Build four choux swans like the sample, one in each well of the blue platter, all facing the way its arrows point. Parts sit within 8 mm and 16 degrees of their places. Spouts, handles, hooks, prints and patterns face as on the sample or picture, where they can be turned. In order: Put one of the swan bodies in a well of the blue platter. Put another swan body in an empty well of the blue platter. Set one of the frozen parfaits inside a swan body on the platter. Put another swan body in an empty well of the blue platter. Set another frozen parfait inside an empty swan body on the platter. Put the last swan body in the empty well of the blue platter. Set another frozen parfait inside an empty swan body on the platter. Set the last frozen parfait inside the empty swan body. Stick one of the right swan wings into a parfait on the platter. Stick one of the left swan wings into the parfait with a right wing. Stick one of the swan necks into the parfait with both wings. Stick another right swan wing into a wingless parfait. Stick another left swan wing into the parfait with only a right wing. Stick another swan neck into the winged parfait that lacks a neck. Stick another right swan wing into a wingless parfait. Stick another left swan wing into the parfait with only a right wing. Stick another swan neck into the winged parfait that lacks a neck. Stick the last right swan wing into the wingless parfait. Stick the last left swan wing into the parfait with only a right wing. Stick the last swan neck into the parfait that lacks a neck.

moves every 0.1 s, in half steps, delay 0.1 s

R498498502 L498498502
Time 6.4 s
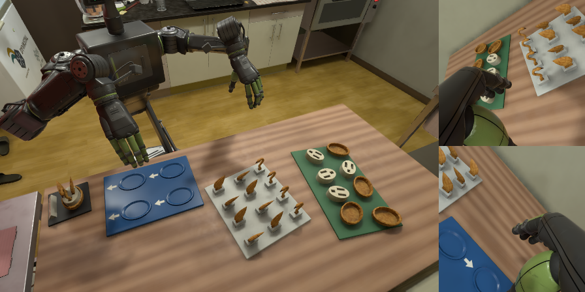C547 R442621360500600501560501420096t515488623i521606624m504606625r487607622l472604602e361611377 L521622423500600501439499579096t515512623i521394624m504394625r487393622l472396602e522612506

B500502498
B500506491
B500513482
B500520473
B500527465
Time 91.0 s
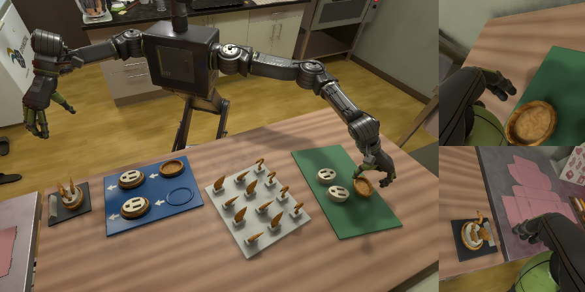C547 R377621385500600501469501405096t515488623i521606624m504606625r487607622l472604602e345611460 L633666366500600500405500530072t515497625i524410625m506409625r490460566l479461560e587612448

L495526503500498500500
L495532503500498500500
L497532504
L497526504
L498514502
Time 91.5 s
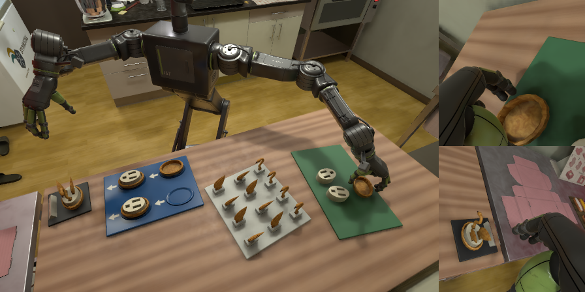C547 R377621385500600501469501405096t515488623i521606624m504606625r487607622l472604602e345611460 L632674367500600500404500529072t515497625i524410625m506409625r490460566l479461560e586612447

hold
L500498502
hold
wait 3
L495496503
L493496503
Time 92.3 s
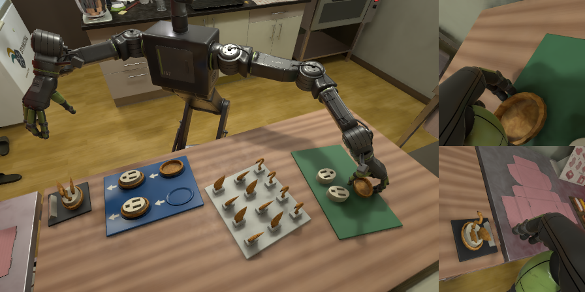C547 R377621385500600501469501405096t515488623i521606624m504606625r487607622l472604602e345611460 L632675367500600499404500529072t515497625i524410625m506409625r490460566l479461560e586613447

hold
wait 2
Lt500496500i499505500m500505500
hold
Lt500496500i500505500m500505500
Lt500496500i500505500m500505500
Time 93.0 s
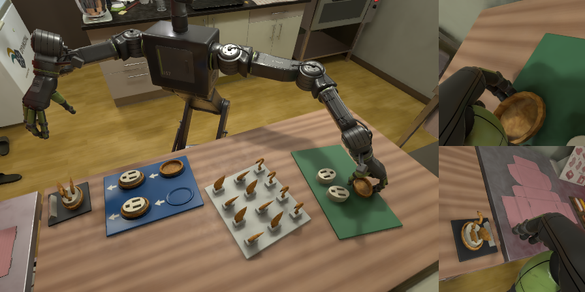C547 R377621385500600501469501405096t515488623i521606624m504606625r487607622l472604602e345611460 L632675367500600499404500529066t515494625i523414625m506413625r490460566l479461560e586613447

Lt500496500i500505500m500505500
Lt500501500i500501500m500505500
Lt500496500i500501500m500501500
Lt500491500i500503500m500502500r500500498l500500497
Lt500489500i500504500m500502499r500500497l501500497
Li500505500m500504499
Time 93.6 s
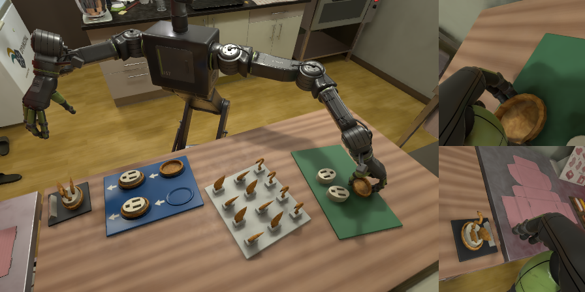C547 R377621385500600501469501405096t515488623i521606624m504606625r487607622l472604602e345611460 L632675367500600499404500529060t515492625i524417625m506417626r490460564l479461558e586613447

Lm500505499r500500497l501499498
Ll500500498
Lr499500497l500500498
L497486504r499500497l500500498
L495470503500502500500
L482452501500506500500t501491500r500499497l500499498
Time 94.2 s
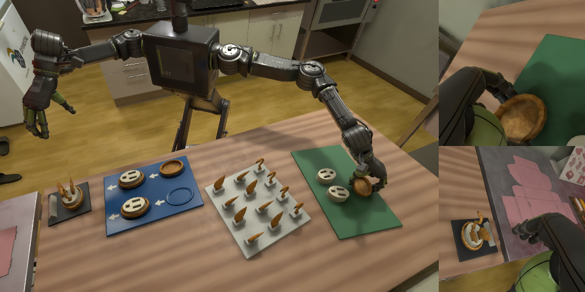C547 R377621385500600501469501405096t515488623i521606624m504606625r487607622l472604602e345611460 L632674367500600500404500529058t515491625i524418625m506417625r490460559l479460554e586613447

L455438500500508500500
L423434498500512500500
L399440496500514500500r500499499l500499499
L383452493500514500500
L377462494500516500500
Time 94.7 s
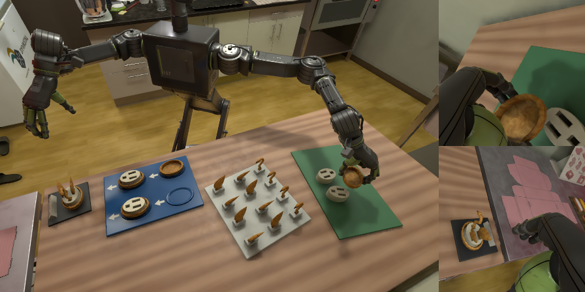C547 R377621385500600501469501405096t515488623i521606624m504606625r487607622l472604602e345611460 L614659366500600499408501538058t515491625i524418625m506417625r490459557l478459552e588610453

L373468493502518500500r500499499l500500499
L371474493502518502500
L371480493500520502500
L369484492500520502500
L369486492502520502500
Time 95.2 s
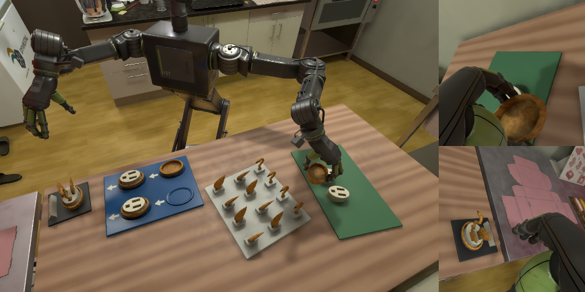C547 R377621385500600501469501405096t515488623i521606624m504606625r487607622l472604602e345611460 L580652364500600499415501553058t515491625i524418625m506417625r490458556l478458551e587610450

L371490493502520500500
L371492493500522500500
L371496494500522502500e469508437
L371498494500520502500e463504434
L371500493500520500500
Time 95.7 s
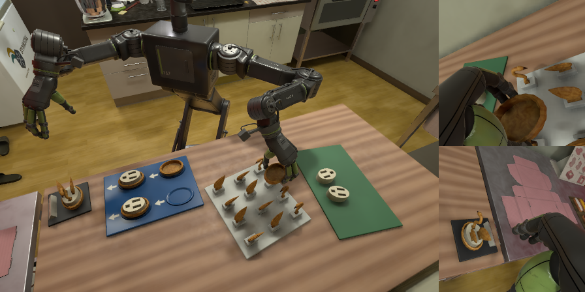C547 R377621385500600501469501405096t515488623i521606624m504606625r487607622l472604602e345611460 L544650362500600499427500569058t515491625i524418625m506417625r490458556l478458551e581614435

L371504493500522500500
L373506493502522500500
L373510495502520500500
L373512495500518502500e423512433
L373516493500518502500e420508438
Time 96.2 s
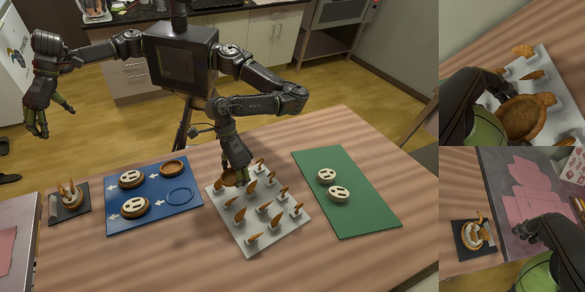C547 R377621385500600501469501405096t515488623i521606624m504606625r487607622l472604602e345611460 L509653360500600500442500582058t515491625i524418625m506417625r490458556l478458551e564617416

L375520493500518502500e413508443
L379526494500518500500
L385532495498516500500
L401538496498514502500
L425542496500514502500
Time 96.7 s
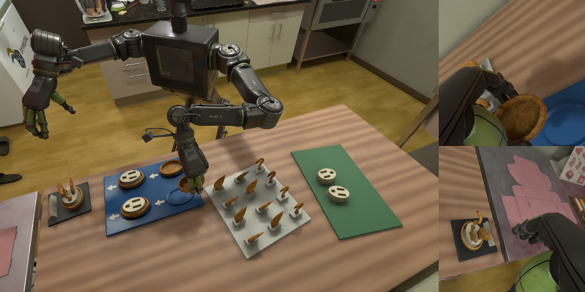C547 R377621385500600501469501405096t515488623i521606624m504606625r487607622l472604602e345611460 L477660358500600500456500590058t515491625i524418625m506417625r490458556l478458551e541620402

L456540498500512500500
L482536501500508500500
L495524503500504502500
L502510502
hold
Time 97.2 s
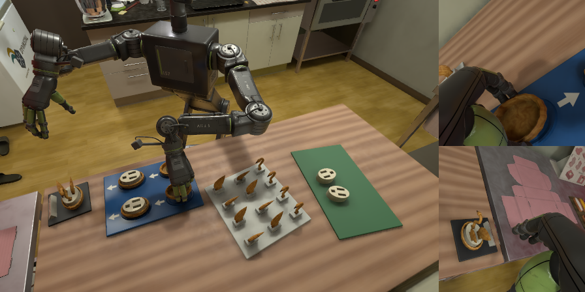C547 R377621385500600501469501405096t515488623i521606624m504606625r487607622l472604602e345611460 L468670357500600500463500593058t515491625i524418625m506417625r490458556l478458551e533626400

hold
hold
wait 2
L504498501
Lt502491500i499505500r499499500
hold
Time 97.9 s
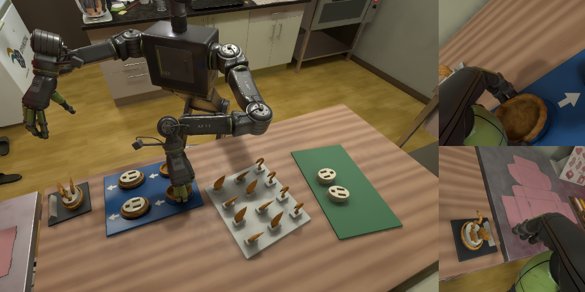C547 R377621385500600501469501405096t515488623i521606624m504606625r487607622l472604602e345611460 L468670357499600500463500593058t515491625i524418626m506417625r490458556l478458551e533626400

hold
L500500502498500500500
L502504502
L502506502t500491499
L502506500
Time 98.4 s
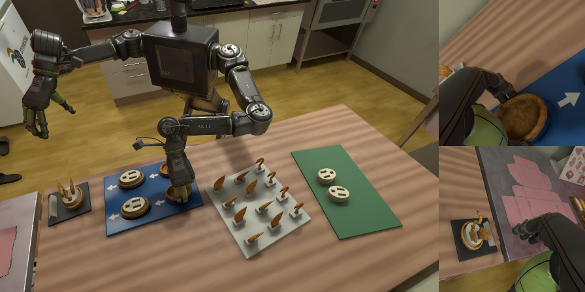C547 R377621385500600501469501405096t515488623i521606624m504606625r487607622l472604602e345611460 L468671357499600499463500593058t516491625i524418626m506418625r489457556l478458551e534626400

L502506500
L502506500498500502500
L502506500
L500506502
L500506502t499492500m500504500
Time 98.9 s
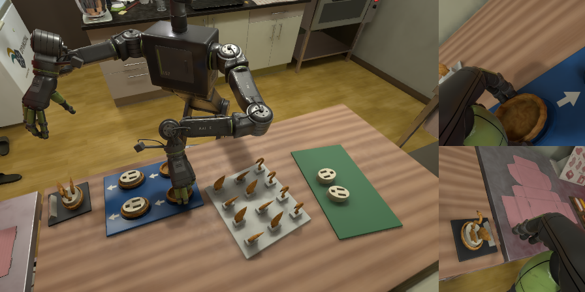C547 R377621385500600501469501405096t515488623i521606624m504606625r487607622l472604602e345611460 L469673357499600498463501593058t516491624i524418626m506418625r489457556l478458551e534628401

L500504502
L502504500
hold
L502502502
L500502502e496494497
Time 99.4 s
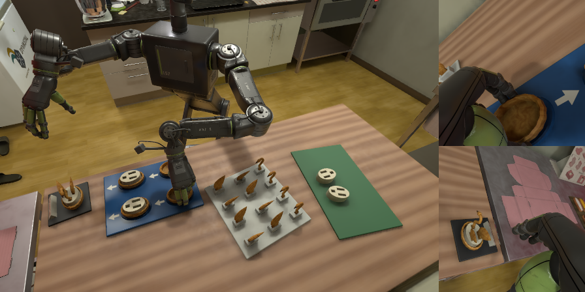C547 R377621385500600501469501405096t515488623i521606624m504606625r487607622l472604602e345611460 L468674356499600498463501593058t515491625i523418626m506418626r489457556l478458551e534628401

L500504502
hold
L500498502
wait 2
L502498502
hold
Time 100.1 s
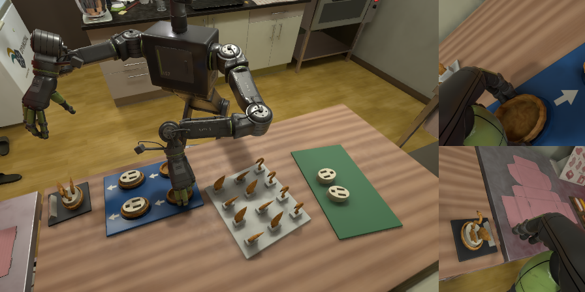C547 R377621385500600501469501405096t515488623i521606624m504606625r487607622l472604602e345611460 L468675356499600498463501593058t515491625i523418626m506418626r489457556l478458551e534628401

hold
Lt501492500i500503500m500503500
Lt501497500i500501500m500501500
Lt500501500i500499500m500499500
Lt500503500i500497500m500497500
Lt500505500i500495500m500495500
Lt500507500i500492500m500492500r500502503l501501503
Lt500504500r501503504
Lt500501500r500502507l501502506
Lr500501505
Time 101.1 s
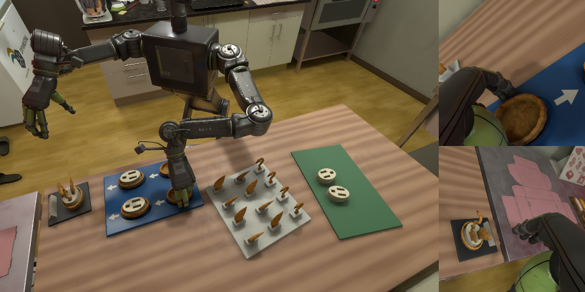C547 R377621385500600501469501405096t515488623i521606624m504606625r487607622l472604602e345611460 L468675356499600498463501593075t515499625i524409626m506409626r490459559l478460554e534628401

Lr500500504l500500503
L502496502l500500502
L502482502r500500502
L504464501
L524446502500502500500l501500501
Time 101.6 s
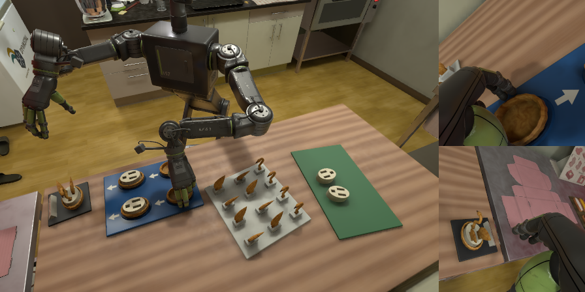C547 R377621385500600501469501405096t515488623i521606624m504606625r487607622l472604602e345611460 L468674357499600498463501593075t515498625i524409626m506408626r490460565l478461558e534627401

L550434503500506500500r500500501
L580434505500508500500
L605442505500510500500
L619454506500512498500e600470555
L621462506500512498500e601472568
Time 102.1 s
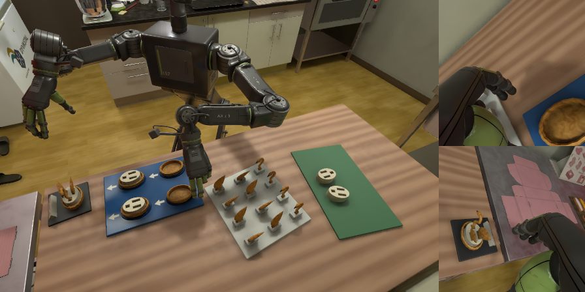C547 R377621385501600501469501405096t515488623i521606624m504606625r487607622l472604602e345611460 L485658357499600498468501595075t515498625i524409626m506408626r490460566l479461559e550620406

L621468506500512500500
L623472506502514500500
L623476506500514500500
L623480506500514500500
L623482506500514498500
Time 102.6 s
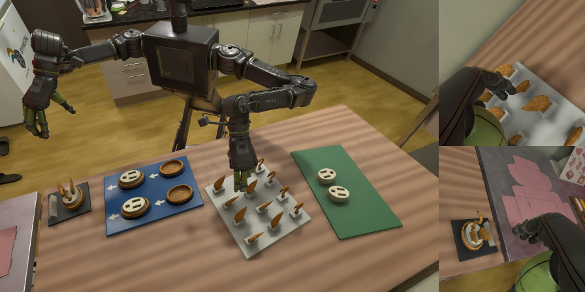C547 R377621385500600501469501405096t515488623i521606624m504606625r487607622l472604602e345611460 L518650358499600499480500598075t515498625i524409626m506408626r490460566l479461559e575615428

L625484507500514498500
L625486507500514498500
L625488507500514498500
L623490506498514500500
L623492506498514500500
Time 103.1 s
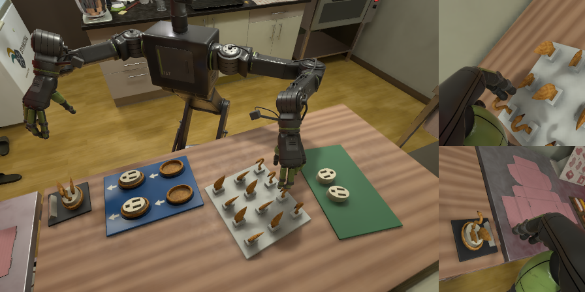C547 R377621385500600501469501405096t515488623i521606624m504606625r487607622l472604602e345611460 L553647359499600500494500600075t515498625i524409626m506408626r490460566l479461559e587610449

L624494509500514498500e510498534
L624496509500514498500e505502517
L623500506498512498500e503504507
L619504508498512498500
L604510507500510498500
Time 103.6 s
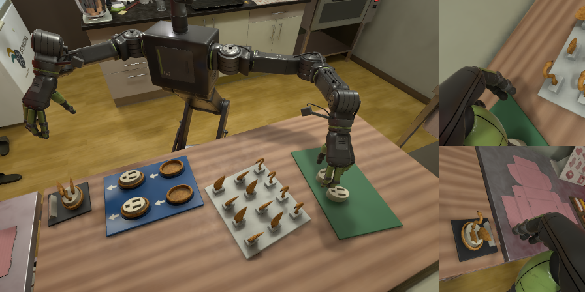C547 R377621385500600501469501405096t515488623i521606624m504606625r487607622l472604602e345611460 L590647359499600500507500600075t515498625i524409626m506408626r490460566l479461559e589610457

L584516505500510498500
L552522504
L524526504500504498500
L506518503
L499504504498502498500
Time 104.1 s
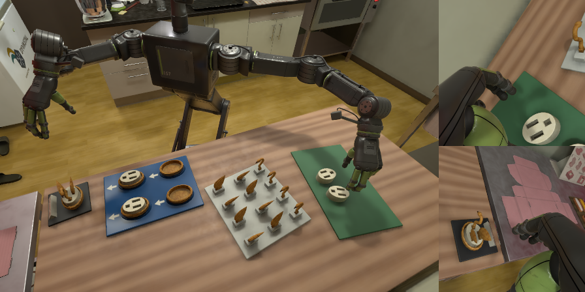C547 R377621385500600501469501405096t515488623i521606624m504606625r487607622l472604602e345611460 L606653360499600501514499599075t515498625i524409626m506408626r490460566l479461559e588610454

hold
hold
L500498502
hold
L498504502t500496500i500503500m500505500
L498520502
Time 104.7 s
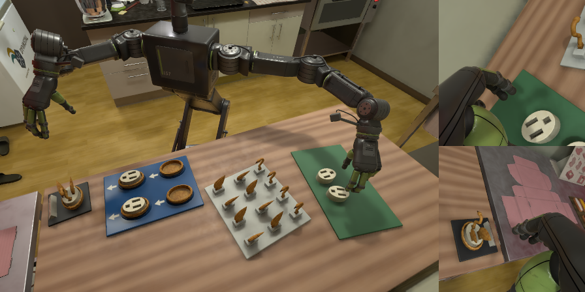C547 R377621385500600501469501405096t515488623i521606624m504606625r487607622l472604602e345611460 L606653360500600500515500599075t515498625i524409626m506408626r490460566l479461559e589610454

L500534502500498500500t500496500i500503500m500505500
L502540500t500496500i500503500m500505500
L502542500t500496500i500503500
L500540498500498500500t500496500i500503500
L498538500t501500500i500499500
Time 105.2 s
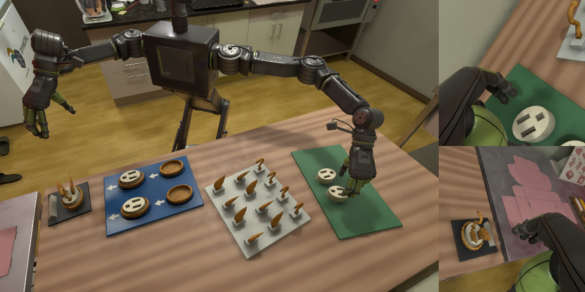C547 R377621385500600501469501405096t515488623i521606624m504606625r487607622l472604602e345611460 L607663360500600500514500599062t515492625i524414626m506416626r490460566l479461559e588611454

L498538502t500495500i500502500m500503499r500500499l500500499
L499534504t500499500i500499500m500501500r500500499l500500501
L500522502t500495500i500502500m500502500l500500499
L498512502t500501500i500502500m500498500r500500501l500500501
hold
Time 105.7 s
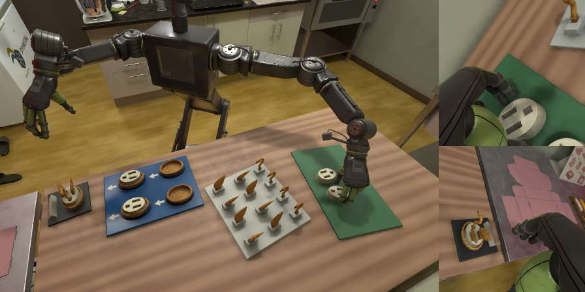C547 R377621385500600501469501405096t515488623i521606624m504606625r487607622l472604602e345611460 L607673359500600500513500599057t515488625i524415626m506418626r490460565l479461559e588611452

hold
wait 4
L497496504
hold
hold
Lt500497500i500503500m500504500
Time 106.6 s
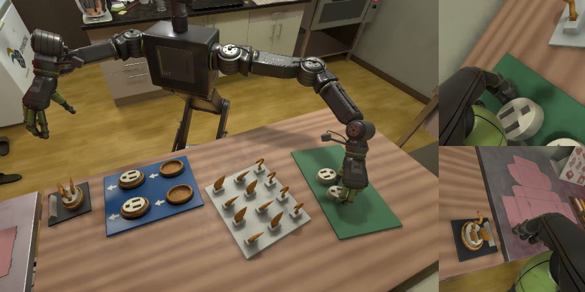C547 R377621385500600501469501405096t515488623i521606624m504606625r487607622l472604602e345611460 L606673359500600500513500599058t515489625i524417626m506416625r490460566l479461560e588611453

Lt500496500i500504500m500505500
Lt500496500i500504500m500505500
Lt500496500i500505500m500505500
Lt500496500i500505500m500505500
Lt500501500i500506500m500501500
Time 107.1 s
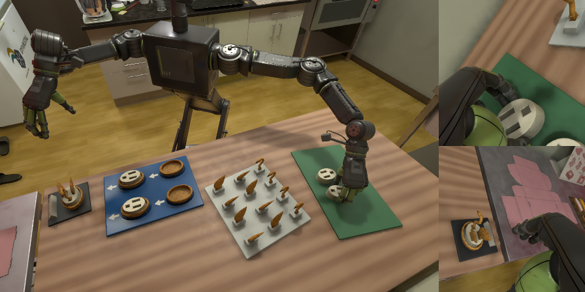C547 R377621385500600501469501405096t515488623i521606624m504606625r487607622l472604602e345611460 L606673359500600500513500599047t515485625i524423626m506423626r490460566l479461560e588611453

Lt500499500i500502500m500501500
Lt500494499i500502499m500503499r500500498l500500499
Lt501489499i500503499m500504499r500500497l501500497
Lr500500497
Li499505500m500505499r500500497l501500497
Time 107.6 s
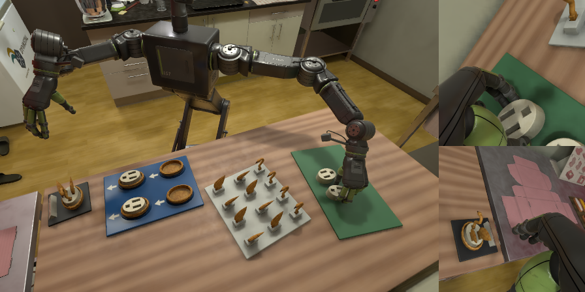C547 R377621385500600501469501405096t515488623i521606624m504606625r487607622l472604602e345611460 L606673359500600500513500599045t515484624i524424625m506424625r490460564l479461558e588611453

Lr500500497
Li499505499r500500497l500500498
L498494502r500500497l500500498
L498482502
L495464503500498500500t500491499r500499497l500499498
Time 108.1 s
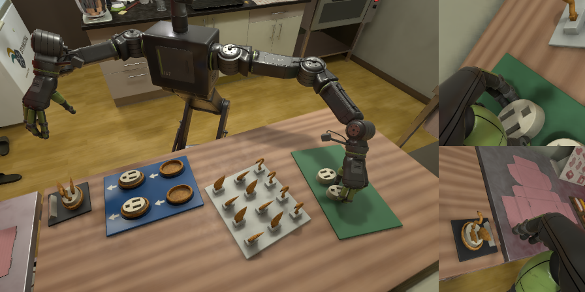C547 R377621385500600501469501405096t515488623i521606624m504606625r487607622l472604602e345611460 L606673359500600500513500599044t515484625i523425625m506424625r490460560l479461554e588611453

L477442502500496500500
L453424501500494500500
L423422500500492500500r500499499l500499498
L398430500500490500500
L382446499500490500500
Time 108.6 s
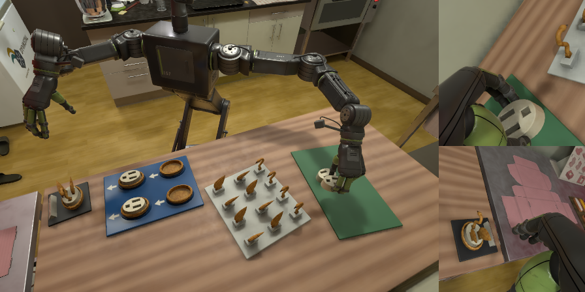C547 R377621385500600501469501405096t515488623i521606624m504606625r487607622l472604602e345611460 L594657359500600500508500600044t515484625i523425625m506424625r490459557l478459552e589609457

L374460497500488500500r499499499l500499499
L370476496500488502500
L370486498500488502500
L370492498502488502500
L368496498502486502500
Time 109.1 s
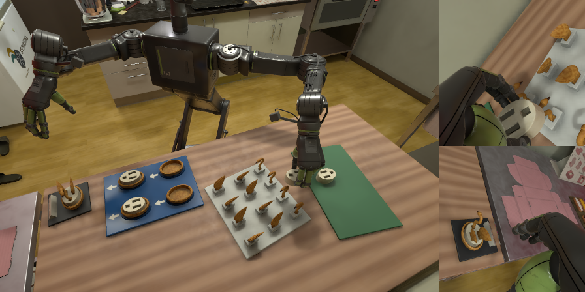C547 R377621385500600501469501405096t515488623i521606624m504606625r487607622l472604602e345611460 L560649358501600500497500600044t515484625i523425625m506424625r490458556l478458551e589609454

L368500498500486502500
Re498500500 L368502498500486502500e464516418
L368504498502486500500
L368506498502488500500e442514404
L370510498500488500500e432514406
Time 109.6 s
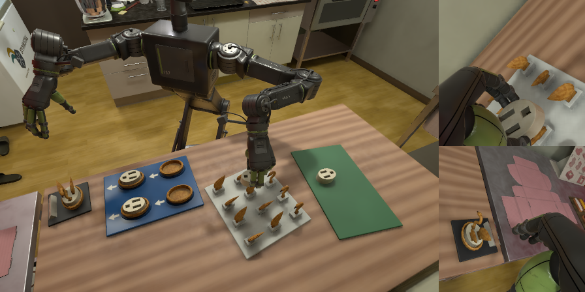C547 R377621385500600501469501405096t515488623i521606624m504606625r487607622l472604602e345611460 L524650358500600501484499599044t515484625i523425625m506424625r490458556l478458551e580614434

L370506498500486500500e418516406
L370510500500488502500e405512409
L370516498500488502500
L376520498500488500500
L380522498500490500500
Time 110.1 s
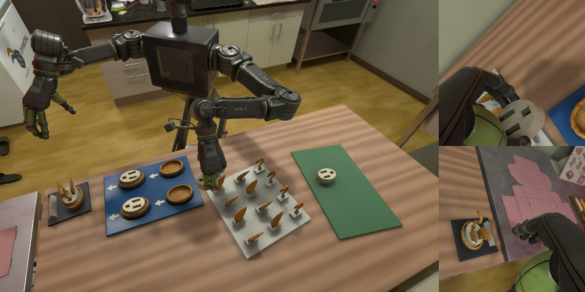C547 R377621385500600501469501405096t515488623i521606624m504606625r487607622l472604602e345612460 L489654357500600500472500596044t515484625i523425625m506424625r490458556l478458551e556618410

L398530500500492500500
L422532502500492500500
L455532502500492500500
L482530501
L498520502
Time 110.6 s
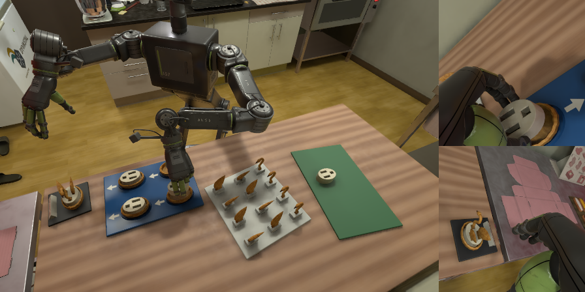C547 R377621385500600501469501405096t515488623i521606624m504606625r487607622l472604602e345612460 L468663357501600501465500594044t515484625i523425625m506424625r490458556l478458551e533623400

hold
hold
hold
hold
L502498502500498500500
hold
